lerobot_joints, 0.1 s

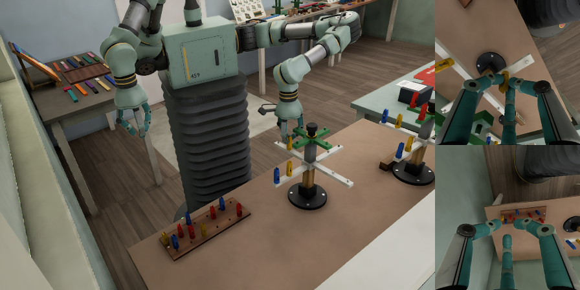R joints 151 -17 145 126 29 53 39, 369 -299 364, 0 0 -100, 37 93 0, 26, tips 0 -21 146, 18 10 146, -19 10 147. L joints 102 44 -112 125 -120 87 -113, 411 192 210, 5 0 -100, -98 -18 -5, 10, tips 0 10 144, 16 -7 146, -11 0 144. Torso joints 416. Base. Camera 1239 -299 829, -81 22 -55, 33 94 -10
{"right_j1.pos": 151.0, "right_j2.pos": -16.8, "right_j3.pos": 145.3, "right_j4.pos": 125.8, "right_j5.pos": 28.7, "right_j6.pos": 53.2, "right_j7.pos": 39.2, "right_grip.pos": 18, "right_thumb_x.pos": 0.0, "right_thumb_y.pos": -21.2, "right_thumb_z.pos": 146.2, "right_index_x.pos": 18.2, "right_index_y.pos": 10.2, "right_index_z.pos": 146.4, "right_middle_x.pos": -18.6, "right_middle_y.pos": 10.1, "right_middle_z.pos": 146.5, "left_j1.pos": 101.8, "left_j2.pos": 43.5, "left_j3.pos": -112.5, "left_j4.pos": 125.5, "left_j5.pos": -120.0, "left_j6.pos": 86.9, "left_j7.pos": -113.3, "left_grip.pos": 7, "left_thumb_x.pos": 0.0, "left_thumb_y.pos": 10.5, "left_thumb_z.pos": 144.4, "left_index_x.pos": 16.0, "left_index_y.pos": -7.1, "left_index_z.pos": 146.5, "left_middle_x.pos": -11.1, "left_middle_y.pos": -0.3, "left_middle_z.pos": 144.1, "t1.pos": 416.2, "forward.pos": 0.0, "left.pos": 0.0, "turn_left.pos": 0.0}

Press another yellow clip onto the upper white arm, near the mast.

{"right_j1.pos": 151.0, "right_j2.pos": -16.7, "right_j3.pos": 145.3, "right_j4.pos": 125.8, "right_j5.pos": 28.7, "right_j6.pos": 53.2, "right_j7.pos": 39.2, "right_grip.pos": 18, "right_thumb_x.pos": 0.0, "right_thumb_y.pos": -21.3, "right_thumb_z.pos": 146.2, "right_index_x.pos": 18.2, "right_index_y.pos": 10.4, "right_index_z.pos": 146.4, "right_middle_x.pos": -18.8, "right_middle_y.pos": 10.3, "right_middle_z.pos": 146.7, "left_j1.pos": 104.5, "left_j2.pos": 43.1, "left_j3.pos": -110.5, "left_j4.pos": 127.1, "left_j5.pos": -117.5, "left_j6.pos": 89.6, "left_j7.pos": -110.8, "left_grip.pos": 24, "left_thumb_x.pos": 0.0, "left_thumb_y.pos": 24.6, "left_thumb_z.pos": 145.9, "left_index_x.pos": 25.6, "left_index_y.pos": -14.1, "left_index_z.pos": 146.5, "left_middle_x.pos": -22.6, "left_middle_y.pos": -10.7, "left_middle_z.pos": 146.1, "t1.pos": 416.2, "forward.pos": 0.1, "left.pos": 0.1, "turn_left.pos": 0.0}
